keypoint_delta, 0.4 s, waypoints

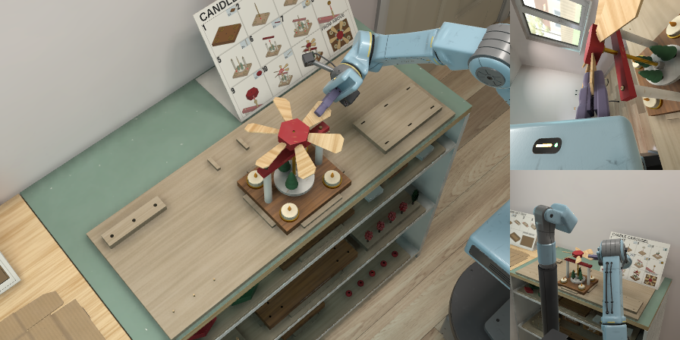R 84 1179 907, -61 8 -79, -36 86 36, 2. Base. Camera 1400, -4 84 54, 100 5 0

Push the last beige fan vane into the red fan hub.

R512500490484503512489495510 B500500500
